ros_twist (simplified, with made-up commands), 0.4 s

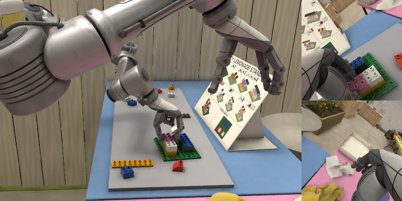R 688 -400 352, 0 0 -100, 100 0 0, 104, tips 9 -10 133, 25 112 135, 7 113 135, -11 113 131. L 597 -39 58, 1 -1 -100, -99 -11 -1, 25, tips 15 -29 134, 25 -70 135, 7 -70 135, -11 -47 60. Base. Camera 447 -998 538, 9 94 -34, 100 -8 2

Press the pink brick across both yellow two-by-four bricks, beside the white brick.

right_twist: {linear: {x: 0.002, y: 0.000, z: -0.001}, angular: {x: 0.00, y: 0.00, z: 0.00}}
right_gripper: {position: 0.104}
right_thumb: {thumb_x: 0.000, thumb_y: 0.000, thumb_z: 0.000}
right_index: {index_x: 0.000, index_y: 0.000, index_z: 0.000}
right_middle: {middle_x: 0.000, middle_y: 0.000, middle_z: 0.000}
right_ring: {ring_x: 0.000, ring_y: 0.000, ring_z: 0.000}
left_twist: {linear: {x: 0.000, y: 0.000, z: 0.012}, angular: {x: 0.00, y: 0.00, z: 0.00}}
left_gripper: {position: 0.012}
left_thumb: {thumb_x: -0.004, thumb_y: 0.076, thumb_z: 0.030}
left_index: {index_x: 0.005, index_y: -0.038, index_z: 0.012}
left_middle: {middle_x: 0.002, middle_y: -0.035, middle_z: 0.014}
left_ring: {ring_x: 0.000, ring_y: 0.000, ring_z: 0.000}
cmd_vel: {linear: {x: 0.000, y: 0.000}, angular: {z: 0.000}}
